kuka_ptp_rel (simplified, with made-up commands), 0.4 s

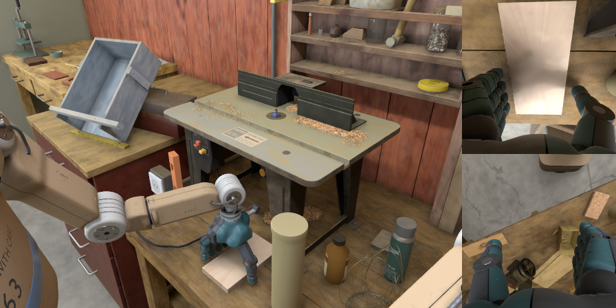R joints 57 16 61 19 -117 -80, 664 -241 308, 0 0 -100, 0 100 0, 156, tips 0 -96 181, 43 93 184, 14 93 184, -14 93 184, -43 93 184. L joints 23 19 72 -162 95 -64, 523 360 39, -2 2 -100, 43 -90 -2, 142, tips 0 85 180, 43 -82 183, 14 -82 183, -14 -82 183, -43 -82 183. Torso joints 563. Camera 306 -434 869, 24 84 -48, 95 -30 -5

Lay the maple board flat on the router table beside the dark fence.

L: PTP_REL {A1 0.09, A2 -0.34, A3 -1.92, A4 -0.35, A5 -1.77, A6 -0.46}
L: GRIP(141.5)
